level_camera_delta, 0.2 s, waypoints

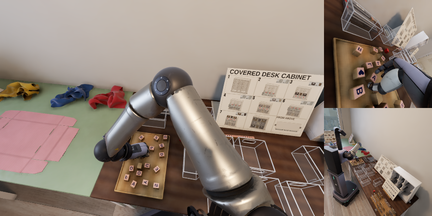R -89 580 234, 3 100 1, 90 -3 43, 18, tips 12 18 104, 13 61 105, 5 36 62, -9 33 55. Base. Head -20 49. Camera 612, 0 76 66, 100 0 0

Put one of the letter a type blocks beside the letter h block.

R500504500500500500499t500500500i500500500m500500500r500500500 B500500500 E501500
